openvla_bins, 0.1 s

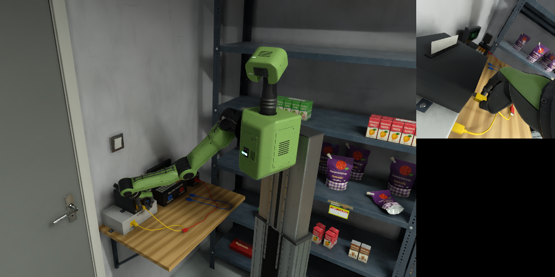R -331 351 1591, -4 88 48, 61 -35 71, 8, tips 16 35 124, 22 60 126, 4 57 125, -13 54 122. Base. Camera 1057, 1 -93 -38

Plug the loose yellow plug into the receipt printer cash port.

126 127 129 128 128 128 0 128 128 128 128 128 128 128 128 128 128 128 128 128 128 128
